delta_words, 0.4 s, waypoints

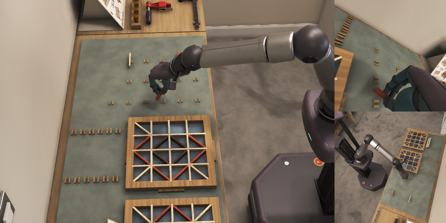R -44 1183 1087, 0 100 8, -90 -3 43, 1, tips 15 38 124, 23 54 125, 6 54 125, -10 42 56, -22 42 51. Base. Camera 1254, -1 77 64, 100 2 0

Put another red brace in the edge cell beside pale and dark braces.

R left 1 down 2 near 106 tipaway 2 cw 14 tipright 1 close 1t501516494i498492497m499492496r500500500l501500500 B500500500
